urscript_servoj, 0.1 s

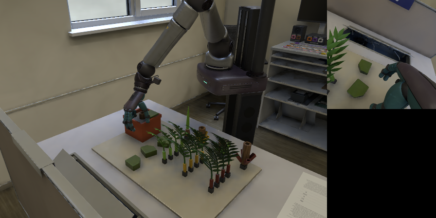R joints -47 50 -38 112 -75 -40 90, 485 207 133, -21 15 -97, 88 46 -12, 64, tips 15 7 125, 24 86 125, 6 86 125, -10 40 66, -21 39 60. Torso joints 723. Base. Camera 575 1139 673, -18 -88 -45, -98 21 -1
servoj([-0.8220, 0.8751, -0.6653, 1.9470, -1.3073, -0.6970, 1.5652])
rq_move(85)
set_thumb([0.015, 0.007, 0.125])
set_index([0.024, 0.086, 0.125])
set_middle([0.006, 0.086, 0.125])
set_ring([-0.010, 0.040, 0.066])
set_little([-0.021, 0.039, 0.060])
set_torso([0.723])
set_base([0.000, 0.000, 0.0000])

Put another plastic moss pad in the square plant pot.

servoj([-0.7657, 0.9605, -0.6378, 1.7952, -1.4342, -0.8598, 1.4013])
rq_move(86)
set_index([0.024, 0.085, 0.125])
set_little([-0.021, 0.039, 0.059])
set_base([0.000, 0.000, -0.0001])
